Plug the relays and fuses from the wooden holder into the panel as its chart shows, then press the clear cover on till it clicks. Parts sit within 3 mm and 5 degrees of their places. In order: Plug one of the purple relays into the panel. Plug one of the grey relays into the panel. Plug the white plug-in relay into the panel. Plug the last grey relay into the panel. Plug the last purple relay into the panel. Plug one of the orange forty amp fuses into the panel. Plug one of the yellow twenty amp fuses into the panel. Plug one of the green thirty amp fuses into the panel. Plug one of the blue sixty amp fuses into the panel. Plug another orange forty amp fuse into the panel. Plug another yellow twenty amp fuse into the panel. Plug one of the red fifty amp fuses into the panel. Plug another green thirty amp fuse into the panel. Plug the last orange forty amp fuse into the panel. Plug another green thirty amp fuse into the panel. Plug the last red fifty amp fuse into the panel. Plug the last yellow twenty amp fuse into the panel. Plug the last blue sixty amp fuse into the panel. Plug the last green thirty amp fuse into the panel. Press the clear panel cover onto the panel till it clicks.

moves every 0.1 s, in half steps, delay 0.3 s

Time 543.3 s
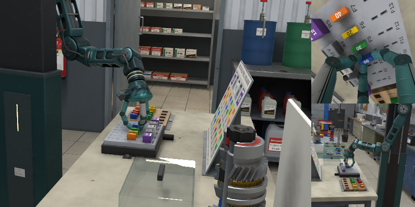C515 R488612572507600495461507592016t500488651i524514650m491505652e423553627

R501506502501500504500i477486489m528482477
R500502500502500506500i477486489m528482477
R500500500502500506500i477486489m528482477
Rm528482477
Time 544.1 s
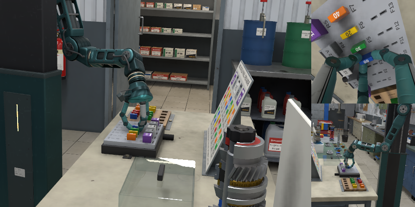C515 R488612572504600496461506592016t500488651i523514651m491505652e423553627

Rt500496500i508504500m494504500
Rt500495500i506504499
Rt500495499i506504498m494504499
Rt500499499i506503499m495503500
Rt500501500i503502501m499500500
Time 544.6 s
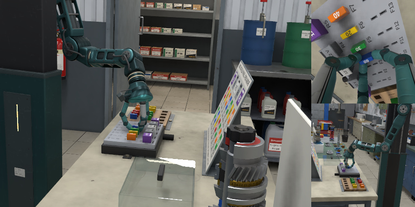C515 R488612572504600496461506592019t500487652i525514651m490506652e423553627

Rt500502501i501501502m501499501
Ri500500502m502499501
hold
Rt500500501m501499500
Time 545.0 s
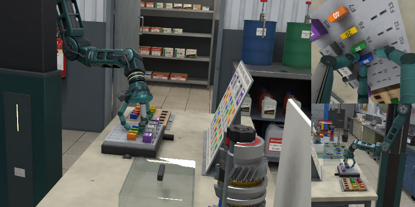C515 R488612572505600496461506592032t500484651i533519650m484509652e423553627

hold
Ri499500501
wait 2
R500494500
R500484500
R499468504
R499454511
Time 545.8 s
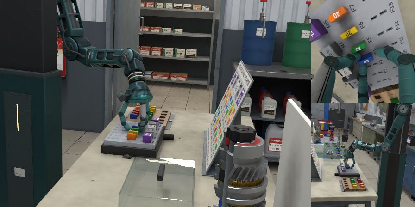C515 R488612572505600496461506592029t500484653i532518653m486508652e423553627

R500456538
R500470574501500502500
R500484599
R499494610503500501500
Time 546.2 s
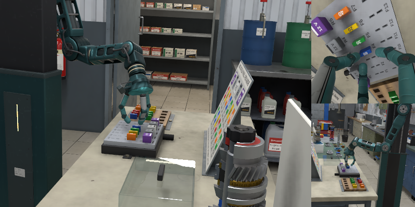C515 R488605573505600496461506592029t500484653i532518653m486508652e423553627

R498500613503500503500
R501502614
R501500614503502503500
R500500612505502502500
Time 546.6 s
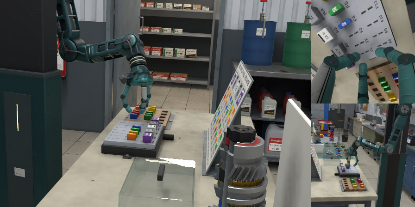C515 R487602595504600496461505592029t500484653i532518653m486508652e418555635

R502500611
R501502614
R501502614503500503500
R501500614
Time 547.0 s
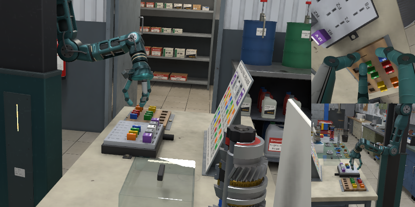C515 R487602619502600497462503592029t500484653i532518653m486508652e415556641

R501502609503500503500
R500504606
R501518590505502502500
R502534573
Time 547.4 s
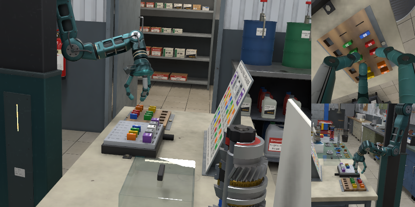C515 R487602643501600498462502592029t500484653i532518653m486508652e416556645

R500548544
R500554519
R499550503
R500540500
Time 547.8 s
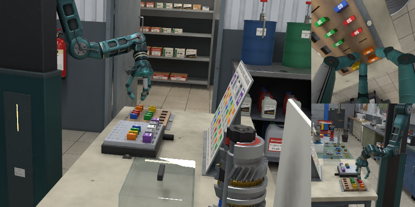C515 R487607661500600499463501593029t500484653i532518653m486508652e420555650

R500528500
R502518499
R500510500
hold
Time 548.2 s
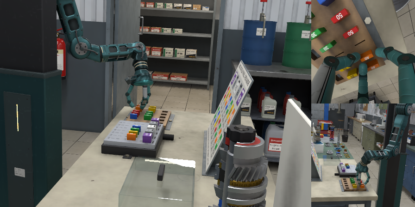C515 R487617662500600500463500593029t500484653i532518653m486508652e420555651

hold
hold
R501498497t500502500i498499500m501499500
Rt500505500i495497500m504498500
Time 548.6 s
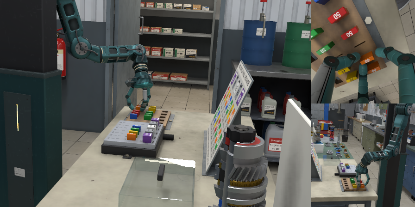C515 R487619662500600500463500593029t500484653i532518653m486508652e421554651

R502498499t500506500
Rt500506500i495497500m504497500
Rt500500499i498499500m500500499
R500498500t500509495i488493496m512493493
R500492500t500518489i478487489m522487484
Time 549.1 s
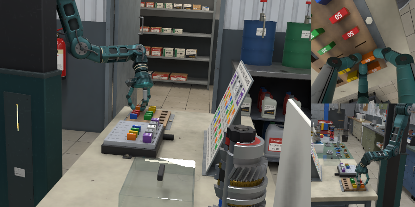C515 R487618662500600500463500593022t500488653i528516653m488507653e421554651

R500484500t500524485i470483483m529483478
R498470501t500517490i478488489m523487485
R499456496t500516491i481489491m521488486
R501442483
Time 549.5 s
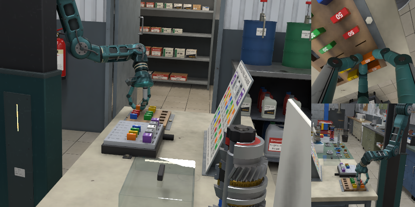C515 R487617662500600500463500593018t500490652i525515652m489506652e421554651

R500438464
R501450434i479489491m522487485
R503468408t500519489i477487488m525485482
R503484396t500521487i474485486m527484479
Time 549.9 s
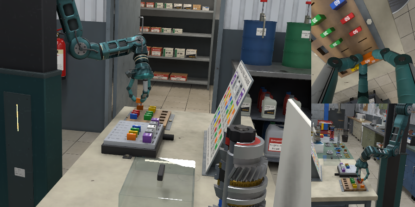C515 R487607660500600500463500593018t500490652i525515652m489506652e420555651

R501494390t500522486i473485485m528483478
R502500389i473485485m528483478
R502502389i473485485m528483478
R503502391
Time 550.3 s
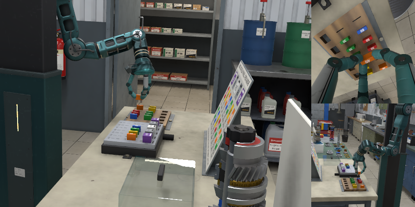C515 R488601640500600501463499593017t500491652i525514652m489506652e418556646

R503500391
R502500389
R502498389
R502500394
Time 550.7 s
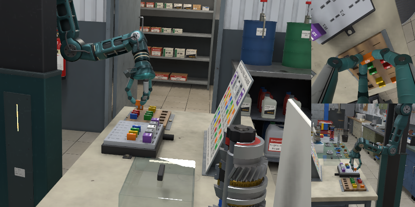C515 R488601616500600501463499593017t500491652i525514651m489506652e417556641

R502500400
R502506413
R501512430
R501524453
